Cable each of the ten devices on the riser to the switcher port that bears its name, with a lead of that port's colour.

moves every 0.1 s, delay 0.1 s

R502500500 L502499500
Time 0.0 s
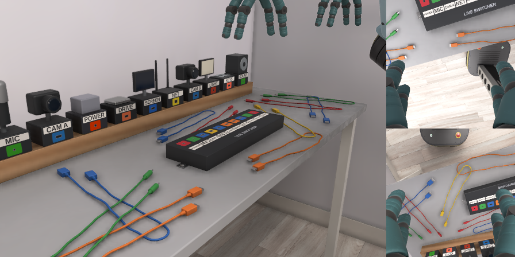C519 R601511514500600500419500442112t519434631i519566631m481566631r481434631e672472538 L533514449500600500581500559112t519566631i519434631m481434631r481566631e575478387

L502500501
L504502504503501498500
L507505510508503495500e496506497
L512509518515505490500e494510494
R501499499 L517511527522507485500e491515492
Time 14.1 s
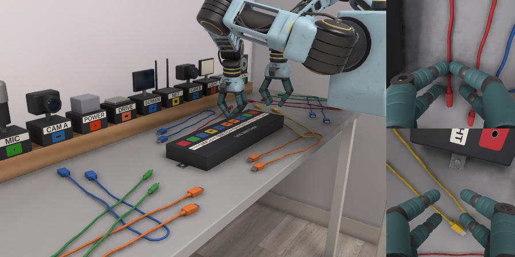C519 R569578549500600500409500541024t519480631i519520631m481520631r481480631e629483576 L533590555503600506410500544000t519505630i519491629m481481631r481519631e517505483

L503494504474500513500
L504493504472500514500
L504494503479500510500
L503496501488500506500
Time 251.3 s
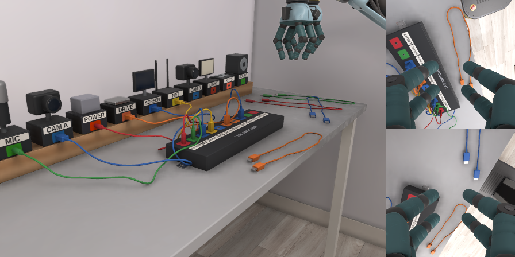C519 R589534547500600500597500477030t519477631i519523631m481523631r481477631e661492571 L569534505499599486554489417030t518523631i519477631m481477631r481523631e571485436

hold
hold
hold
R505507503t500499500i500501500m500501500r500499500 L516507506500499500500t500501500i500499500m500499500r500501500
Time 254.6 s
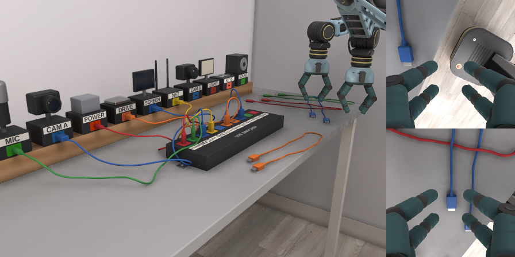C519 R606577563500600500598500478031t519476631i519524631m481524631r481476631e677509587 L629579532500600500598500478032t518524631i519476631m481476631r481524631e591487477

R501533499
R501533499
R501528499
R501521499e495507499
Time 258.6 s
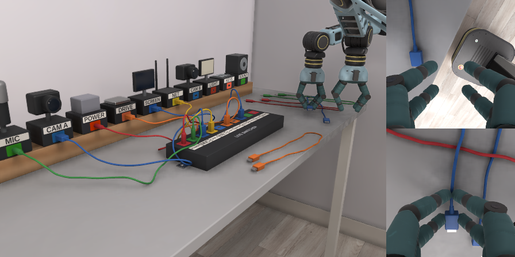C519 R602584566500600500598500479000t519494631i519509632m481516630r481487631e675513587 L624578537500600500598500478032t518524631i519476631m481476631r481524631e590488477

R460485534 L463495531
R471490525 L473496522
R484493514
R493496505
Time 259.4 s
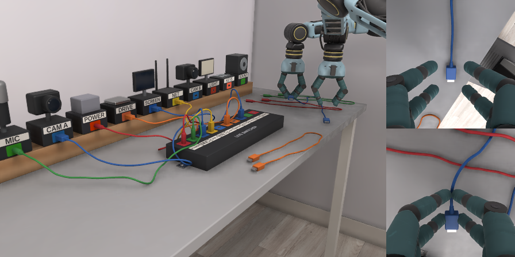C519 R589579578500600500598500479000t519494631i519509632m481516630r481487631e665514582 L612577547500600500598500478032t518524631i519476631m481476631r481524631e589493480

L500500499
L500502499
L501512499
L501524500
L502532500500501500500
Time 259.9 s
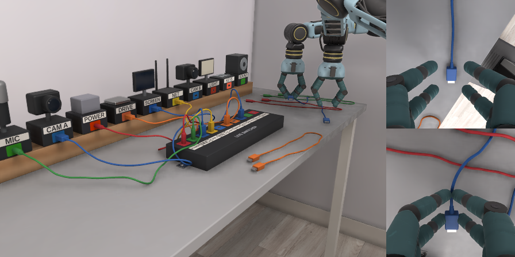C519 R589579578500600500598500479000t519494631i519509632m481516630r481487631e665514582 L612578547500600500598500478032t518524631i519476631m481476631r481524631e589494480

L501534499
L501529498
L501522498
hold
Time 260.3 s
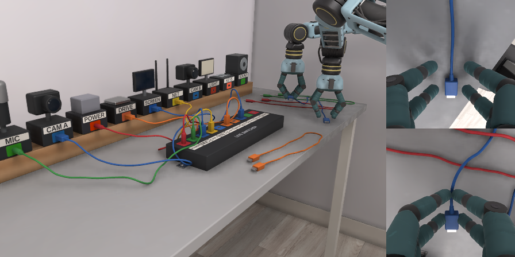C519 R589579578500600500598500479000t519494631i519509632m481516630r481487631e665514582 L613589547500600499597500478032t518524631i519476631m481476631r481524631e588500483

L500506499
hold
hold
Lt500496500i500505500m500505500r500495500
hold
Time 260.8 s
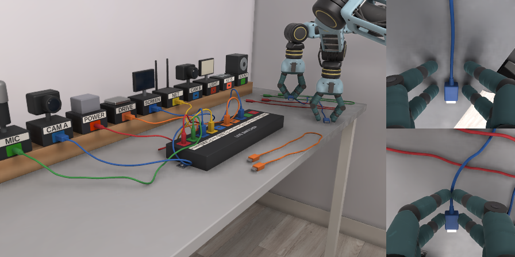C519 R589579578500600500598500479000t519494631i519509632m481516630r481487631e665514582 L613590547500600500597500478032t518524631i519476631m481476631r481524631e588501483

L501501499t500496500m500505500
L501501499500500500500t500496500i500505500m500505500r500495500
Lt500496500i500505500m500505500r500495500
Lt500496500i500505500m500505500r500495500
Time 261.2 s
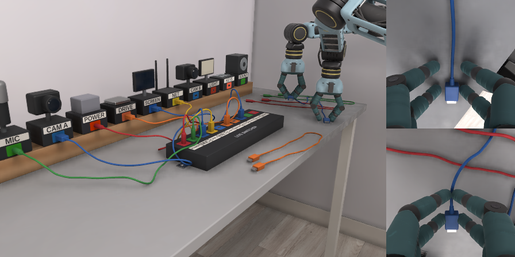C519 R589579578500600500598500479000t519494631i519509632m481516630r481487631e665514582 L612590547500600500597500478024t518519631i519479631m481480631r481519631e588501483

Lt500496500i500505500m500505500r500495500
Lt500496500i500505500m500501500r500498500
Lt500496500i500505500r500500499
Lt500496500i500505500
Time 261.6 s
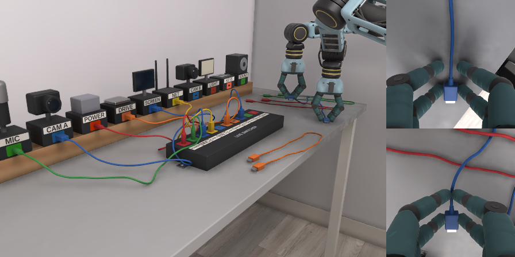C519 R589579578500600500598500479000t519494631i519509632m481516630r481487631e665514582 L613590547500600500597500478013t518514631i519485631m481483632r481517631e589501483

Lt500496500i500505500
Lt500496500i500505500
Lt500496500i500505500r500501500
Lt500495500i500505500
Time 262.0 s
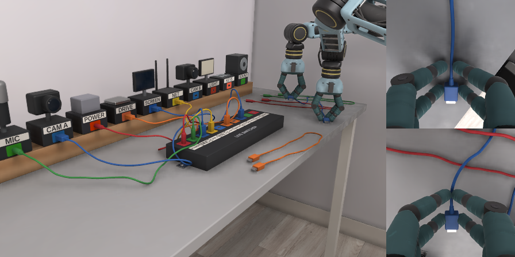C519 R589579578500600500598500479000t519494631i519509632m481516630r481487631e665514582 L612590547499600500597501478003t518509631i519489631m481483631r481518631e589500483

Lt500495500i500505500
Lt500495500i500506500
Lt500494499i500507499
Lt500494499i500508499
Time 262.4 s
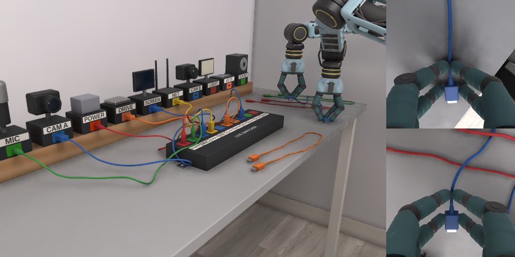C519 R589579578500600500598500479000t519494631i519509631m481516630r481487631e665514582 L612590547499600500597501478000t518506632i519490632m481483631r481519631e588500483

Lt500490495i500514493m500512496r500489497
Lt500477486i500533478m500531483r500470485
Lt500467475i500546460m500544467r500456469
Lt500465472i500548455m500545462r500454464
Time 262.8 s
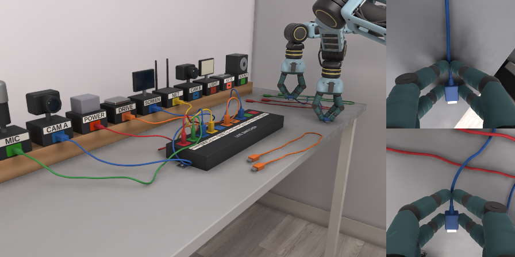C519 R589579578500600500598500479000t519494631i519509631m481516630r481487631e665514582 L613590547500600500597501478000t518505632i519491632m481486631r481517630e588500483

hold
Lm500544463
Lt500467474
hold
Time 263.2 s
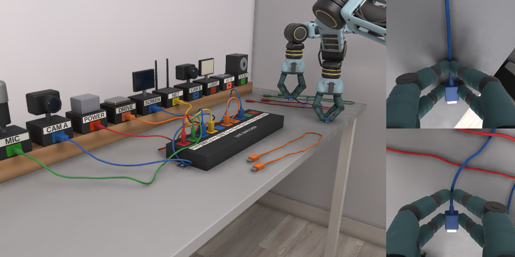C519 R589579578500600500598500479000t519494631i519509631m481516630r481487631e665514582 L613590547500600500597500477000t518503631i519493631m481487630r481516630e588501483

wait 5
L500497498
L500492498e502495499
L500482498
L500472499
L501467499
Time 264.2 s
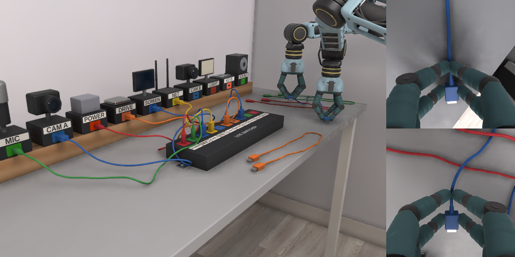C519 R589579578500600500598500479000t519493631i519509631m481516630r481487631e665514582 L613588547500600500597500478000t518503631i519493631m481487630r481516630e589498482

L501467499
L501475499
hold
hold
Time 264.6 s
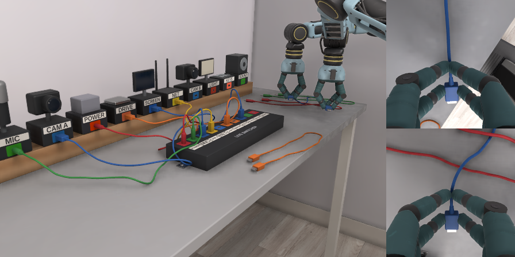C519 R589579578500600500598500479000t519493631i519509631m481516630r481487631e665514582 L613579547500600500597500478000t518503631i519493631m481487630r481516630e589495480

L500498498
hold
hold
hold
R500493499 L500488499501502500500
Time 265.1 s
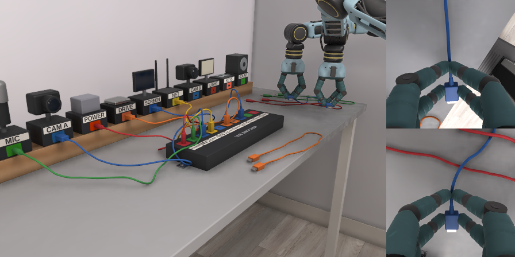C519 R589579578500600500598500479000t519493631i519509631m481516630r481487631e665514582 L613578547500600500597500478000t518503631i519493631m481487630r481516630e588494480

R500487499e498492498 L500477500502506501500e500490494
R500481499500502500500 L499471501505518502500e498487490
R501478500500505500500 L498472502508531503500e494488487
R503478501500509500500 L496475503510543506500e490491485
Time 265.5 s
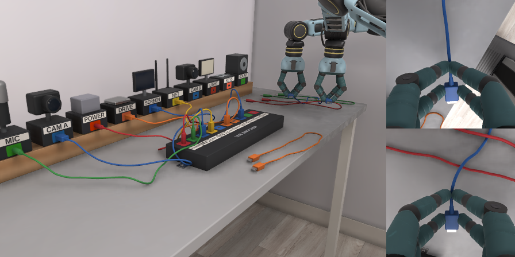C519 R589576578500600500598500479000t519493631i519509631m481516630r481487631e665512582 L612573547499600502596501472000t518503631i519493631m481487630r481516630e588492478

R504479502500514500500 L494477505512551508500e488494484
R506480504500519500500 L493480507512556511500e487496484
R508480506500523500500 L493482508512558514500e487498484
R510480508500527500500 L493484508512558517500e488499486
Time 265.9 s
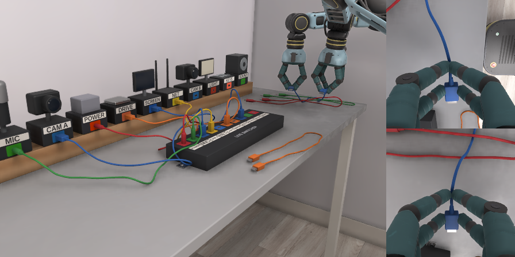C519 R590570579500600500594500467000t519493631i519509631m481516630r481487631e667509582 L611565549496599515570513430000t518503631i519493631m481487630r481516630e585489473

R511482510500529499500 L493485509511558519500e489499486
R512484510501530499500 L492487509510557522500e490499487
R513487511501530499500 L492488509510556524500e491500488
R513489511500530500500 L492490509509555526500e492499488
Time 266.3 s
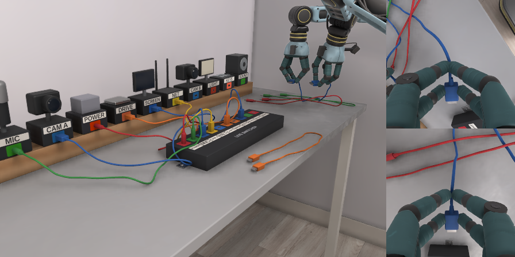C519 R593564582500600500580500440000t519493631i519509631m481516630r481487631e670506583 L608561553492595531512532406000t519503630i519493631m481487630r481516630e582488469

R513490511500530500500 L492490509509554528500t500468475e493499489
R513491511500530500500 L492491509508553531500e495498490
R513492511501530500500 L492491509508552533500e496497490
R513493510501530500500 L492493509507550535500e498496492
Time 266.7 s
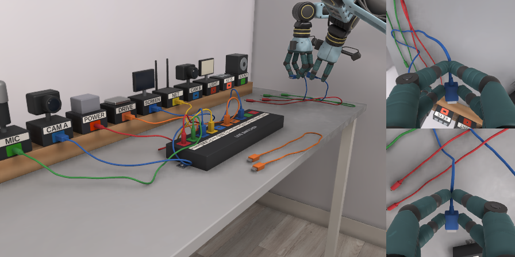C519 R597561586500600500557500418000t519494631i519509631m481516630r481487631e674504585 L605557556488588546449534421000t519503630i519493631m481487630r481516630e579488465

R513494510500531499500 L492493509506549537500i500545457e499495493
R513494510500531499500 L493493509506547539500e501493494
R513495511500531500500 L492494509505546541500e503492496
R513495511500530500500 L493494509505544543500e505491497
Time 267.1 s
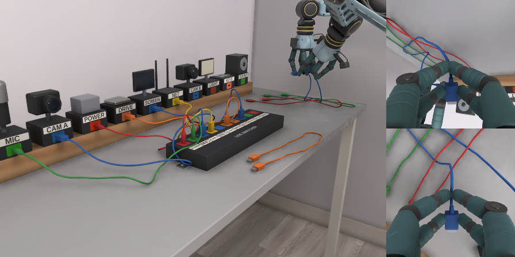C519 R601559589500600500526500404000t519494631i519509631m481516630r481487631e677503586 L603555560484578560407509463000t519502630i519493631m481487630r481516630e579486463

R513495511500530500500 L492494509504542545500e507490499
R513495511500530500500 L492494509504540547500e509490501
R513495511501530500500 L492494509503538548500
R513496511501530500500 L492494509503536549500
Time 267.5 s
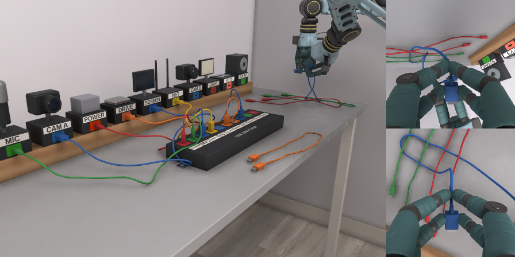C519 R605557593500600500494500400000t519494631i519509631m481516630r481487631e681501587 L600553564481566572407464508000t519502630i519493631m481487630r481516630e581483462

R513496511501530500500 L492494509503534551500
R513495511500530500500 L492495510502532552500
R513495511500530500500 L492494510502530554500
R513495511500530500500 L492494511502527555500
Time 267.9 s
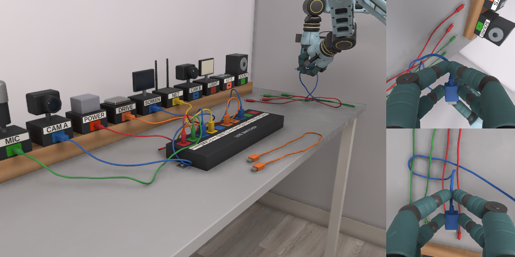C519 R609556597500600500458501409000t519494631i519509631m481516630r481487631e686501588 L597551568478551583455419538000t519502630i519493631m481487630r481516630e585480464

R514495511501530500500e509496501 L491494511502525556500
R515495512501530500500e509496501 L491493511501523557500
R515495513501531500500e510496501 L490493511501521558500e517499517
R516494514500531500500e510498501 L490493512501518558500e507507515
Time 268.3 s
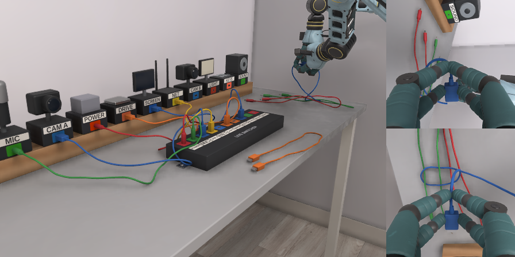C519 R613555601500600501434501425000t519494631i519509631m481516630r481487631e689500588 L594549571476537590512410541000t519502630i519493631m481487630r481516630e589478467

R517494514500530500500e511498501 L490492513501516559500e495516513
R517494514500528500500 L489492514501513560500e488522511
R516494514501526500500 L488492514500511560500e484526510
R515495513501522499500 L487492515500508559500e483528509
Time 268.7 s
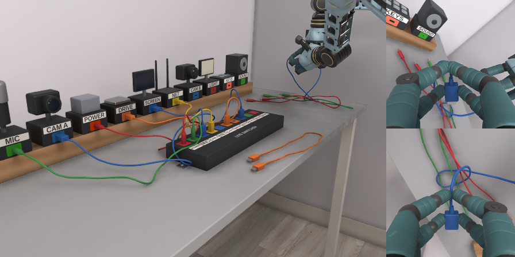C519 R618554606500600501413501450000t519494631i519509631m481516630r481487631e693500589 L591547576475521595570437533000t519502630i519493631m481487630r481516630e590481471

R514495512501518499500 L487491516501505556500e483529508
R515495512500513500500 L485490518501503545500e486527507
R515495512500508500500 L485489518501501533500e489522505
R512496509 L488491513500501519500e493514503
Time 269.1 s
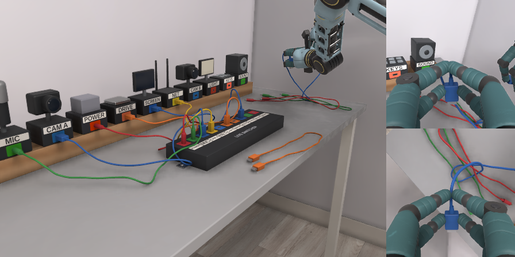C519 R623552611501600501404501471000t519494631i519509631m481516630r481487631e697500589 L586543582474503597596493526000t519502630i519493631m481487630r481516630e584491474

L493494507e496508502
R503498501
L499498499501500501500
hold
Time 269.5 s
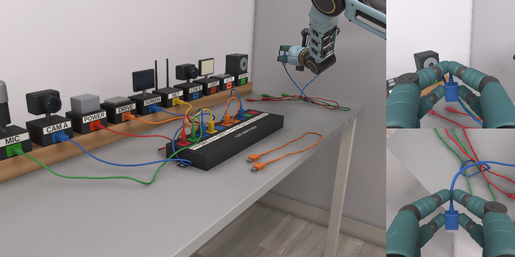C519 R625551613501600501404501473000t519494631i519509631m481516630r481487631e698500589 L584542585474501597597505526000t519502630i519493631m481487630r481516630e583493474

hold
hold
hold
R507507500 L504500500
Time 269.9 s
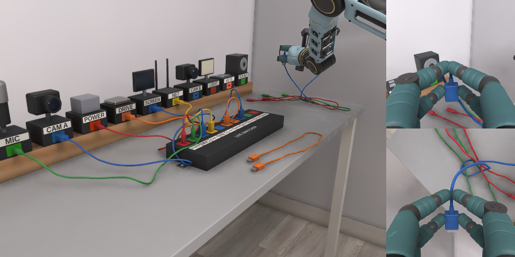C519 R625551613501600501404501473000t519494631i519509631m481516630r481487631e698500589 L584542585474500597597505526000t519502630i519493631m481487630r481516630e583493474

R515517501 L508501502e498508503
R526529503 L512502504e498510504
R533537505 L515502506e498512505
R535540505 L516502506
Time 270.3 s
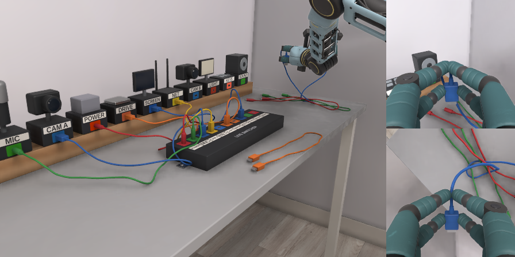C519 R630557614501600501404501473000t519494631i519509631m481516630r481487631e702502590 L586542586474500597596505526000t519502630i519493631m481487630r481516630e583494475

R533537504 L515502505
R523526502 L511501503
R513514501
hold
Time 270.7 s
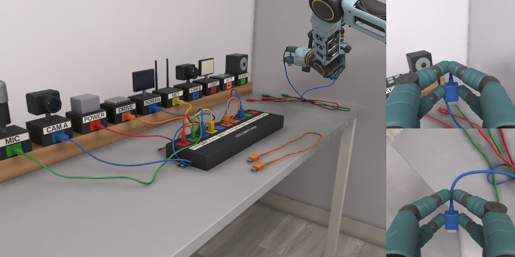C519 R640568615501600501404501473000t519494631i519509631m481516630r481487631e711507591 L590543588474500597596505526000t519502630i519493631m481487630r481516630e584496477

hold
hold
hold
B501500503
B503501512
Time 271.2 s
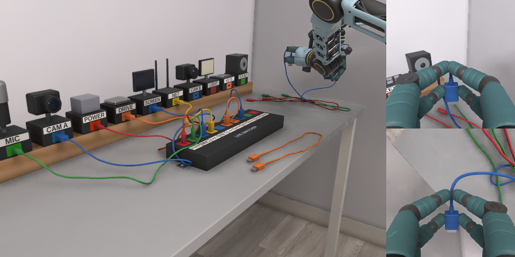C519 R640569616501600501404501473000t519494631i519509631m481516630r481487631e712508591 L590543589474500597597505526000t519502630i519493631m481487630r481516630e584497477

B506501525
B510502538
B514502550
B516503560
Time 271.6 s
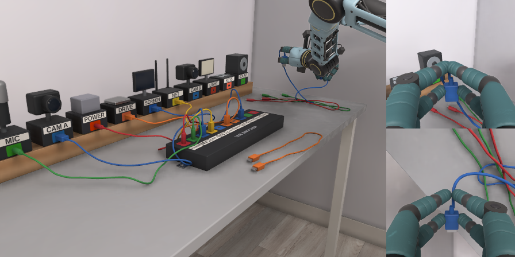C519 R629569614501600501406501467000t519494631i519509631m481516630r481487631e702508594 L581543584468500595595505532000t519502630i519493631m481487630r481516630e582497473

B518504568
B520504574
B521504578
B521505580
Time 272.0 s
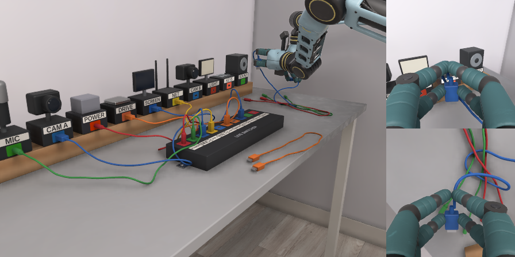C519 R590569603501600501415501447000t519494631i519509631m481516630r481487631e661508600 L550543563448500586585505552000t519502630i519493631m481487630r481516630e574497452

B520505579
B519504575
B518504569
B517503561
